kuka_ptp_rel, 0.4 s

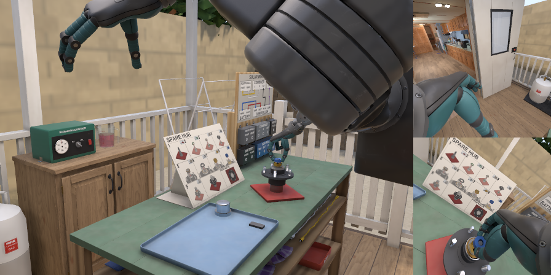R joints 65 64 -79 85 73 -42 13, 625 -391 1028, -1 0 -100, 98 22 -1, 24, tips 15 27 124, 24 66 125, 6 66 125, -10 43 56. L joints 74 119 -35 133 80 -94 103, 336 520 1423, 48 -5 -88, -18 -98 -5, 96, tips 15 12 123, 21 -106 124, 4 -106 125, -13 -107 122. Torso joints 576. Base. Camera -222 785 1421, 73 -65 -21, -67 -75 2

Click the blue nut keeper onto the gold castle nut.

R: GRIP(34.3)
R: SET_thumb({thumb_x -0.3, thumb_y -19.4, thumb_z 3.1})
R: SET_index({index_x 1.4, index_y 12.9, index_z 1.9})
R: SET_middle({middle_x 0.2, middle_y 12.3, middle_z 2.3})
R: SET_ring({ring_x 0.0, ring_y -1.7, ring_z -0.1})
